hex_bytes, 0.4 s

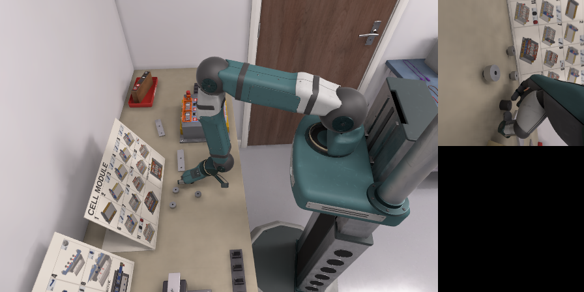R -132 936 665, -19 84 52, -94 0 -34, 17, tips 17 25 107, 17 69 108, 6 44 74. Base. Camera 936, -1 74 67, 100 1 0

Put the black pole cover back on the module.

8327F9853800800800D20800800800800800800800800800800800800
